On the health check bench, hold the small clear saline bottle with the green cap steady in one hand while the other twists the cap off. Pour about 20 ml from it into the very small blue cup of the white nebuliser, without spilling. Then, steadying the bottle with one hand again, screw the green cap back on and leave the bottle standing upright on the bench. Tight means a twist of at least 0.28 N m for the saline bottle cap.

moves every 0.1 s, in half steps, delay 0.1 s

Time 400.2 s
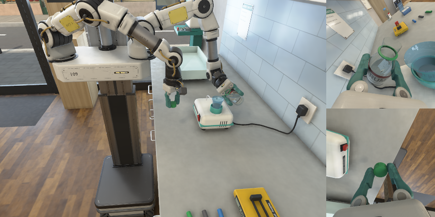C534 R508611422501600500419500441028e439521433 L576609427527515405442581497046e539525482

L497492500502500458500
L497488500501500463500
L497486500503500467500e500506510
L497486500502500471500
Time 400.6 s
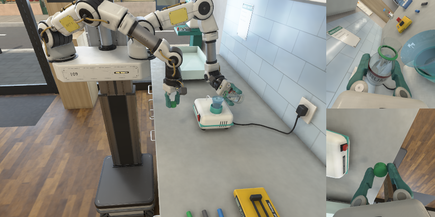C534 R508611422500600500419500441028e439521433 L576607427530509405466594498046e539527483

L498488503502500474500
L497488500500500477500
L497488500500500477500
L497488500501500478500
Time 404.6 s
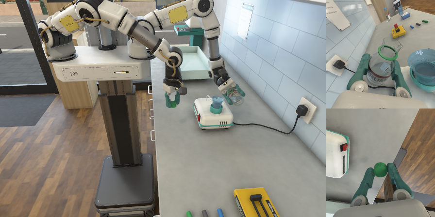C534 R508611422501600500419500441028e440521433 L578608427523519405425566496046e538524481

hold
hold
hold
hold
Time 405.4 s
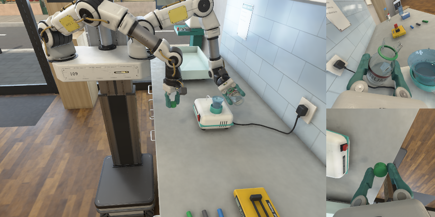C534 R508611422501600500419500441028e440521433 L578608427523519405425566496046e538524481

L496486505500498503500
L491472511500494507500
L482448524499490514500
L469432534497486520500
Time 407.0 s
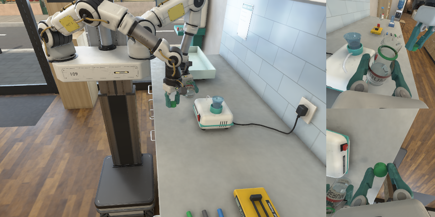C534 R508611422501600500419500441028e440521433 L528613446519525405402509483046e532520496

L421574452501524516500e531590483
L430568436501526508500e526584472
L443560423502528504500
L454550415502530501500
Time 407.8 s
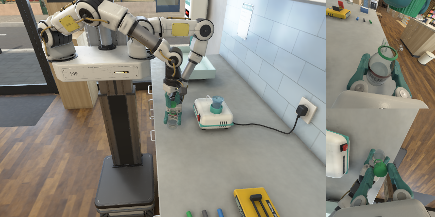C534 R508611422501600500419500441028e440521433 L508636419483525405402499518046e542548481

R498522503 L498508493e500508497
R498530503 L498504499
R498530503 L499500502
R497524500
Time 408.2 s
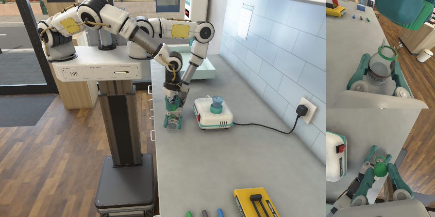C534 R508616422500600500419500441028e441523433 L508638418480526406402500520046e543550479

R497516500
R497508500
R497502500
hold
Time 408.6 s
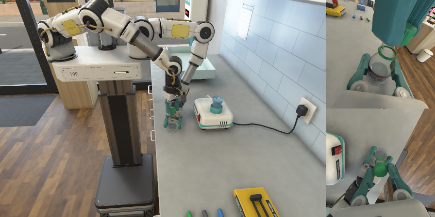C534 R508619422501600500419500441028e442526433 L508638418480526406402500520046e543550479

hold
hold
R499500502
R499502502
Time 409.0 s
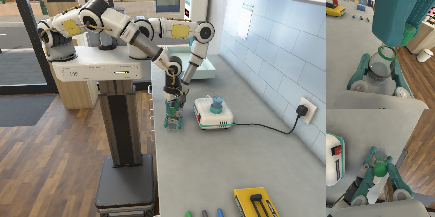C534 R508619422501600500419500441028e442526433 L508638418480526406402500520046e543550479

R499504502
R497504500
R497506500
R497508500
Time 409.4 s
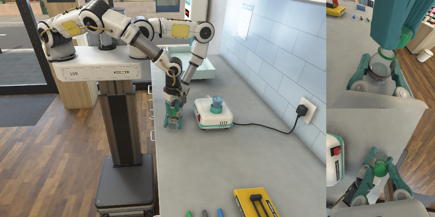C534 R508620422500600500419500441028e442527433 L508638418480526406402500520046e543550479

R497510500
R497498500
hold
hold
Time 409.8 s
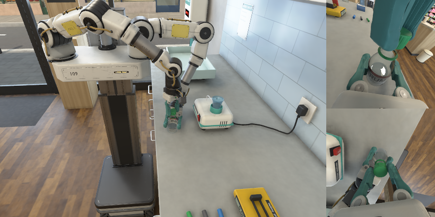C534 R508621422501600500419500441028e442527433 L508638418480526405402500520046e543551479

hold
hold
hold
R496498502
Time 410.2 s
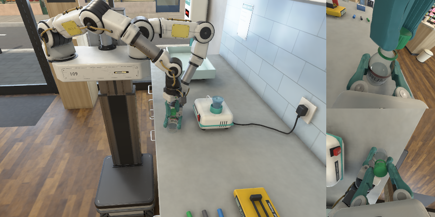C534 R508621422501600500419500441028e442527433 L508638418480526406402500520046e543550479

R496496505
hold
hold
R497502500
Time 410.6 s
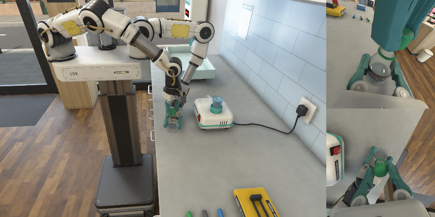C534 R508620422501600500419500441028e442526433 L508638418480526406402500520046e543550479

R497506500
R497508500
R499510502
R499510502
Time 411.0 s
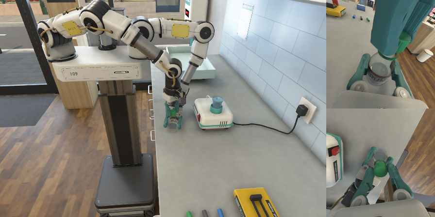C534 R508622422500600500419500441028e442527433 L508638418480526406402500520046e543550479

R497510500
R496506502
R497498500500500500500
hold
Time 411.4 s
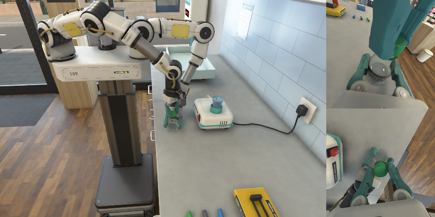C534 R509623422501600500419501441028e442528433 L508638418480526405402500520046e543551479

R497498500
hold
hold
hold
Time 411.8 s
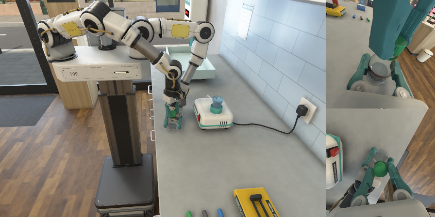C534 R509623422501600500419501441028e442528433 L508638418480526406402500520046e543550479

R496500502500528500500
R496500502500558500500
R496500502500586500500
R496500502502602501500
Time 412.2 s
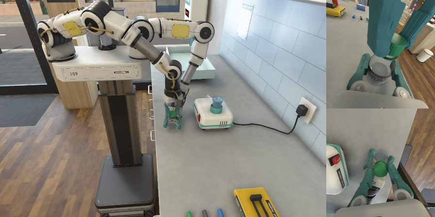C534 R508623422501600500407501463028e443528433 L508638418480526406402500520046e543550479

R497500500502610501500
R497500500500612500500
R496500502500612500500
R496500502500612500500
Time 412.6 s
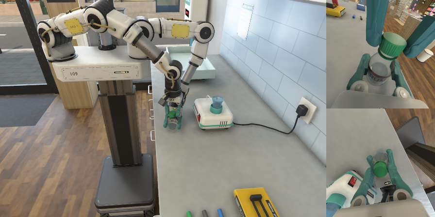C534 R509623422501600500407501537028e444527437 L507638418480526406402500520046e543550479

R496500502502612501500
R496500502502614501500
R496500502500612500500
R496500502499614502500
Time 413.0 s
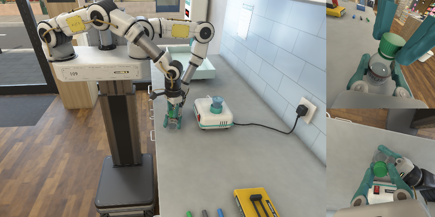C534 R509623422501600500461500592028e446527441 L507638418480526405402500520046e543551479

R496500502500614500500
R496500502500612500500
R496500502500612500500
R496500502500614500500
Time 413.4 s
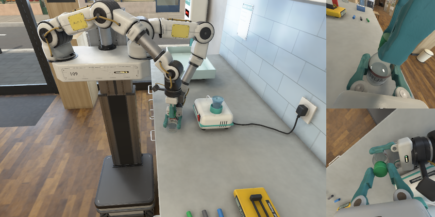C534 R509623422501600500536500593028e447526445 L507638418480526405402500520046e543551479

R495500504500614500500e510504530
R495500504500612500500
R495500504500612500500
R496500502502612501500
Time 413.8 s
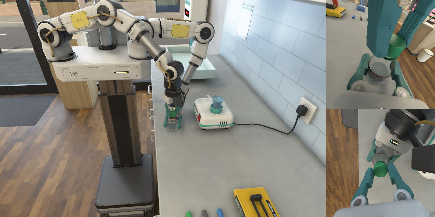C534 R509624422501600500592499540028e449527450 L507638418480526405402500520046e543551479

R496500502502602501500e504508511
R496500502499592502500
R496500502499580502500e502504501
R498500503500568500500
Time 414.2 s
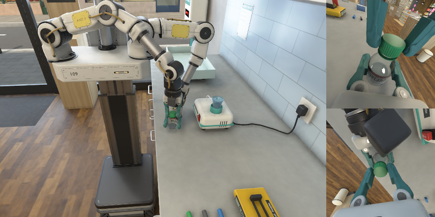C534 R508624422501600500596499473028e450528452 L507638418480526405402500520046e543551479

R498500503500556500500
R496500502500550500500e502504501
R498500503500542500500
R496500502502538501500
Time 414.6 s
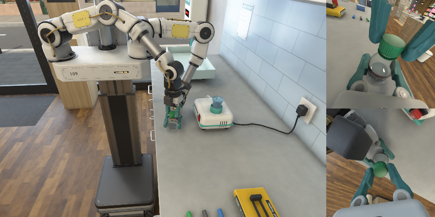C534 R508624422501600500579499438028e450528453 L508638418480526406402500521046e543551479

R498500503502532501500
R498500503500526500500
R498500503500516500500
hold
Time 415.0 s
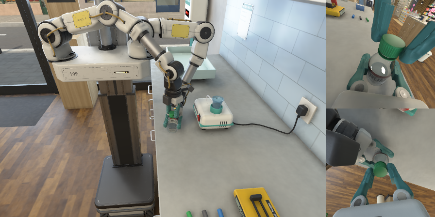C534 R508624422501600500566499425028e450528453 L508638418479526406402499522046e543550478

R496500502
hold
hold
hold
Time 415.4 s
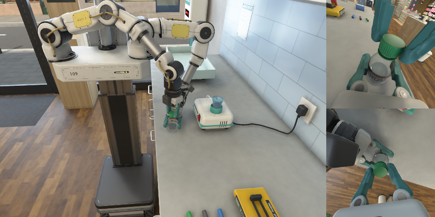C534 R508624422501600500565499424028e450528453 L508638418479526406402500522046e543550478

hold
R496500502500502500524 L500498500500496500526
hold
hold
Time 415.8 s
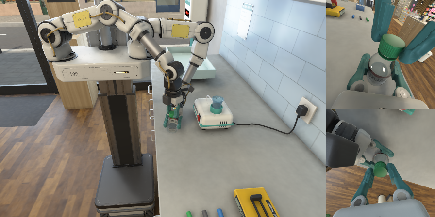C534 R508624422501600499565499424028e450528453 L508638418479526406402500521046e543550478

hold
hold
hold
R499494502 L498498506
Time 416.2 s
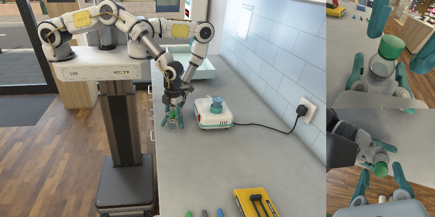C534 R508624422500600500564499423052e450528454 L508638418480526405402500520072e543550479

R499486502 L501496516
R494472501 L506490532
R490456503 L508484552
R482444504 L513476563
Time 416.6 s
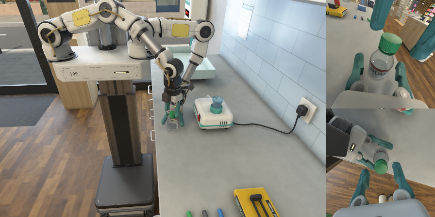C534 R508621422501600500564499423052e450526454 L509637422481526405402500520072e542549480

R472436507 L518466562
R464434508 L527452553e493444520
R462436506 L534436541e490426510
R465446506 L540426533e485416503
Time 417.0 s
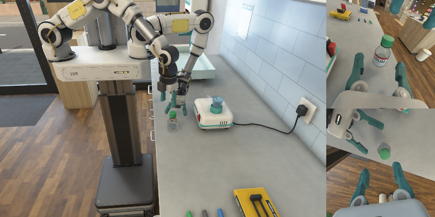C534 R503608424501600499564499423052e445515456 L513629434481526405402500520072e542541484

R475460503 L541420529e480414497
R485478503 L536432522e480428497
L526450515e482450497
L514470508
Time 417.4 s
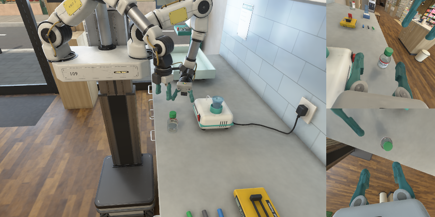C534 R499601425501600500564499423052e441507458 L521615440481527406402500520072e538524484

hold
L500496500
hold
hold
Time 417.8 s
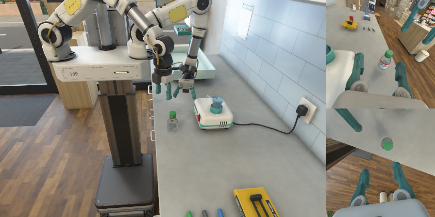C534 R499601425500600500564499423052e441507458 L523613440481526405402499520072e536521483

hold
hold
R497498498
L498500499
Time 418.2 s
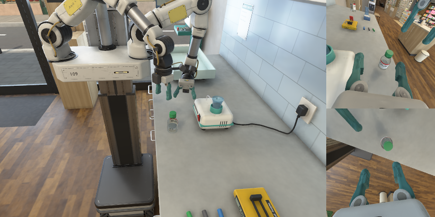C534 R499601425500600500564499423052e441507458 L523613440481526405402500520072e536521483

hold
hold
hold
hold
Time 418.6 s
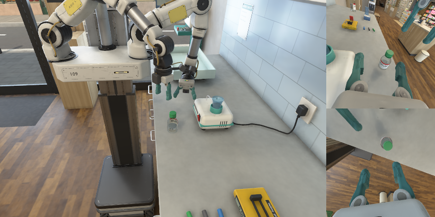C534 R499601424500600500564499423052e441507458 L523613440481526405402500520072e537521483

hold
hold
hold
hold
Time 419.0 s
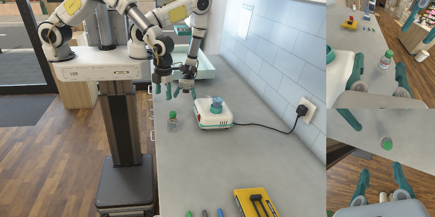C534 R499601424500600500564499423052e441507458 L523613440481526405402500520072e537521483

hold
hold
hold
hold
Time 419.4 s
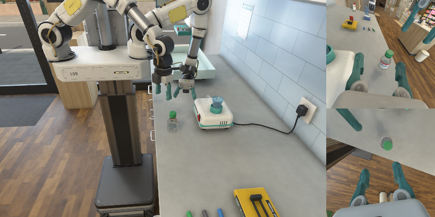C534 R499601424500600500564499423052e441507458 L523613440481526405402500520072e537521483

hold
hold
hold
hold
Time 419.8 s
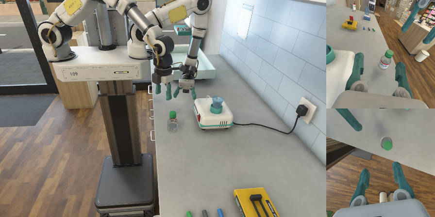C534 R499601424500600500564499423052e441507458 L523613440481526405402500520072e537521483

done
